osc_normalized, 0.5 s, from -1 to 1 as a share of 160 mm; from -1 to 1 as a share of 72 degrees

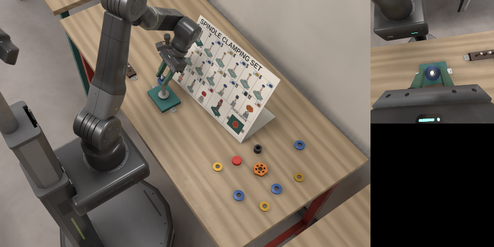R 387 125 981, -52 3 -85, 7 100 0, 38. Base. Camera -123 -792 2249, 31 46 -83, 83 -56 0

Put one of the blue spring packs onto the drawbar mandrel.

[-0.009, 0.001, -0.415, 0.000, 0.000, 0.000, 0.42, 0.000, 0.000, 0.000]
